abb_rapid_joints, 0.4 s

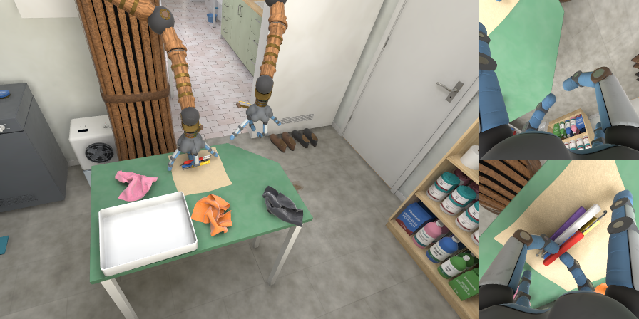R joints -87 65 129 70 -73 -47 -6, 430 205 866, 0 1 -100, 99 12 0, 9, tips 0 -14 162, 129 0 171, 0 15 162, -116 0 177. L joints 88 79 -137 104 62 -49 42, 405 549 969, 0 0 -100, -98 -17 0, 26, tips 0 23 163, 146 0 158, 0 -23 163, -146 0 158. Torso joints 676. Base. Camera 1378 15 1860, -64 30 -70, 34 94 9
T_ROB_R: MoveAbsJ [-87.1,64.9,129.0,70.1,-72.9,-46.7,-5.8], vmax, fine, tool0;
T_ROB_R: g_MoveTo 9.0;
T_ROB_R: Set_thumb [0.0,-13.7,161.7];
T_ROB_R: Set_index [128.9,0.0,171.2];
T_ROB_R: Set_middle [-0.1,14.8,161.8];
T_ROB_R: Set_ring [-115.7,0.1,176.7];
T_ROB_L: MoveAbsJ [87.6,79.0,-137.0,103.9,61.6,-49.3,42.0], vmax, fine, tool0;
T_ROB_L: g_MoveTo 26.2;
T_ROB_L: Set_thumb [0.0,22.9,162.9];
T_ROB_L: Set_index [145.5,-0.1,157.9];
T_ROB_L: Set_middle [-0.1,-22.9,163.0];
T_ROB_L: Set_ring [-145.7,0.1,157.6];
Set_torso [675.8];
Set_base [0.0,0.0,0.0];

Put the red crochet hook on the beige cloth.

T_ROB_R: g_MoveTo 12.5;
T_ROB_R: Set_thumb [0.0,-16.1,161.2];
T_ROB_R: Set_index [128.3,0.0,171.8];
T_ROB_R: Set_middle [-0.1,17.3,161.6];
T_ROB_R: Set_ring [-115.7,0.1,176.6];
T_ROB_L: g_MoveTo 26.4;
T_ROB_L: Set_thumb [0.0,23.0,162.9];
T_ROB_L: Set_index [145.2,-0.1,157.7];
T_ROB_L: Set_middle [-0.1,-22.6,162.3];
T_ROB_L: Set_ring [-146.5,0.1,157.6];
